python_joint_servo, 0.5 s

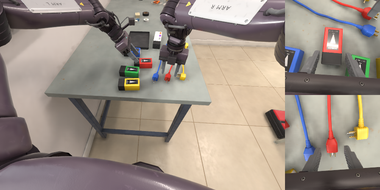R joints 118 -4 -124 60 -73 41 157, 581 -3 850, 1 0 -100, -9 -100 0, 50. L joints -59 144 44 75 -31 48 75, 646 181 863, 15 -55 -82, -96 -27 0, 56. Torso joints 536. Camera 129 20 1239, 59 14 -80, 24 -97 0
right.servo_j([2.058, -0.070, -2.163, 1.042, -1.274, 0.718, 2.734])
right.gripper.move(0.050)
left.servo_j([-1.021, 2.510, 0.766, 1.301, -0.541, 0.835, 1.310])
left.gripper.move(0.056)
torso.move(0.536)

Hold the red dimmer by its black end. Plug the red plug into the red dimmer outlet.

right.servo_j([2.033, -0.061, -2.153, 1.049, -1.262, 0.694, 2.751])
left.servo_j([-1.048, 2.511, 0.764, 1.294, -0.524, 0.826, 1.302])
